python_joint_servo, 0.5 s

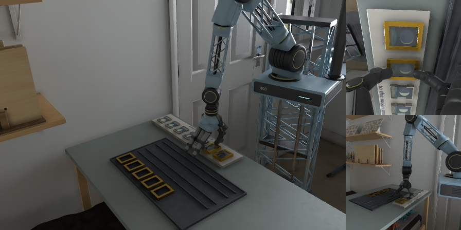R joints 15 41 -8 134 43 8 -49, 466 -170 39, 0 0 -100, 96 -27 0, 46, tips 0 -37 161, 30 125 157, 0 32 163, -30 124 157. Torso joints 576. Base. Camera 1634 594 882, -68 -59 -43, -64 77 -3
arm.servo_j([0.262, 0.708, -0.147, 2.344, 0.759, 0.137, -0.851])
arm.gripper.move(0.046)
arm.move_thumb(0.000, -0.037, 0.161)
arm.move_index(0.030, 0.125, 0.157)
arm.move_middle(0.000, 0.032, 0.163)
arm.move_ring(-0.030, 0.124, 0.157)
torso.move(0.576)
base.move(0.000, 0.000, 0.000)

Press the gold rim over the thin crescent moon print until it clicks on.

arm.servo_j([0.078, 0.656, -0.325, 2.298, 0.737, 0.287, -0.777])
arm.gripper.move(0.097)
arm.move_thumb(0.000, -0.057, 0.176)
arm.move_index(0.030, 0.124, 0.157)
arm.move_middle(0.000, 0.062, 0.181)
arm.move_ring(-0.030, 0.125, 0.156)
